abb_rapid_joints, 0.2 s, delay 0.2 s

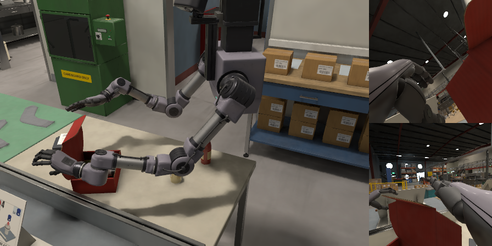R joints 33 4 91 56 -65 0, 669 -114 272, 16 77 -62, 89 16 43, 29, tips 55 104 74, 30 143 97, 5 153 103, -20 145 97, -44 122 85. L joints 35 6 69 87 -18 -77, 791 210 239, 86 -25 -44, -42 12 -90, 66, tips 15 -6 124, 24 -87 125, 5 -88 125, -14 -87 122, -36 -87 109. Torso joints 583. Base. Camera 353 1240 966, -9 -87 -49, -99 11 -1
T_ROB_R: MoveAbsJ [32.5,4.3,91.3,55.8,-65.0,0.4], vmax, fine, tool0;
T_ROB_R: g_MoveTo 29.2;
T_ROB_R: Set_thumb [55.5,104.0,74.3];
T_ROB_R: Set_index [30.3,143.3,97.0];
T_ROB_R: Set_middle [5.0,153.0,102.5];
T_ROB_R: Set_ring [-20.1,144.6,97.4];
T_ROB_R: Set_little [-44.4,122.5,85.2];
T_ROB_L: MoveAbsJ [35.1,6.2,69.3,86.5,-18.1,-77.4], vmax, fine, tool0;
T_ROB_L: g_MoveTo 66.0;
T_ROB_L: Set_thumb [14.9,-6.4,124.2];
T_ROB_L: Set_index [24.2,-87.3,125.3];
T_ROB_L: Set_middle [5.0,-87.6,125.1];
T_ROB_L: Set_ring [-14.4,-87.2,121.6];
T_ROB_L: Set_little [-36.5,-87.0,109.4];
Set_torso [583.1];
Set_base [0.0,0.0,0.0];

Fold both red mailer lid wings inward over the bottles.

T_ROB_R: MoveAbsJ [25.9,5.2,95.2,51.5,-55.8,27.3], vmax, fine, tool0;
T_ROB_R: g_MoveTo 29.1;
T_ROB_R: Set_thumb [55.4,103.5,74.8];
T_ROB_R: Set_index [30.4,142.7,97.7];
T_ROB_R: Set_middle [5.0,152.6,102.9];
T_ROB_R: Set_ring [-19.7,144.8,97.3];
T_ROB_R: Set_little [-44.7,122.5,85.3];
T_ROB_L: MoveAbsJ [35.0,6.2,69.4,86.5,-18.0,-77.3], vmax, fine, tool0;
T_ROB_L: g_MoveTo 65.9;
T_ROB_L: Set_thumb [15.0,-6.2,124.2];
T_ROB_L: Set_index [23.8,-87.5,125.3];
T_ROB_L: Set_middle [5.0,-87.7,125.2];
T_ROB_L: Set_ring [-14.0,-87.4,121.6];
T_ROB_L: Set_little [-36.8,-87.8,109.4];
